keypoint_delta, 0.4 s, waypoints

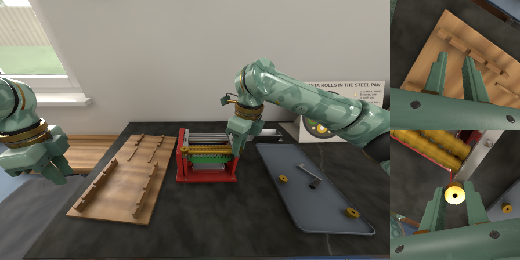R 138 283 310, 0 100 0, 70 0 72, 25. L -345 290 214, -1 100 0, -27 0 96, 22. Base. Head -1 34. Camera 1350, 0 56 83, 100 0 0

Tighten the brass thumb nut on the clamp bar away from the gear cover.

R500500500498501533502501469 L500501501 B500500500
